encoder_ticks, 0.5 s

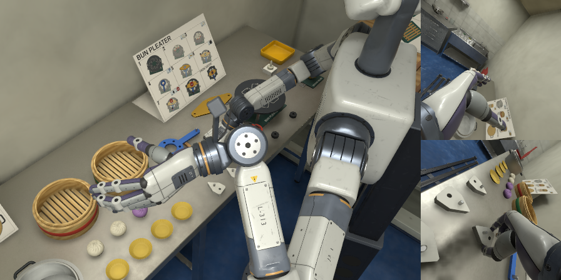R joints 23 43 -64 94 45 -31 -28, 455 -142 18, 24 -8 -97, 34 94 0, 23, tips 15 19 124, 14 72 125, 7 43 69, -10 40 62, -21 40 56. L joints -2 74 46 140 36 -96 135, 438 474 667, 98 -4 -22, -3 -100 4, 96, tips 15 12 123, 21 -106 124, 4 -106 125, -13 -107 122, -28 -104 102. Torso joints 888. Base. Camera 158 839 1220, 20 -64 -74, -94 -35 4
2310,2535,1322,3123,2558,1696,1725,23,15,19,124,14,72,125,7,43,69,-10,40,62,-21,40,56,2024,2890,2571,3641,2455,957,3582,96,15,12,123,21,-106,124,4,-106,125,-13,-107,122,-28,-104,102,888,0,0,2048

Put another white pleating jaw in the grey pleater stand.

2314,2550,1332,3158,2556,1673,1739,8,17,49,116,19,43,116,7,43,64,-10,41,57,-21,41,52,2024,2889,2572,3642,2455,957,3582,96,15,12,123,21,-106,124,4,-106,125,-13,-107,122,-28,-104,102,888,0,0,2048
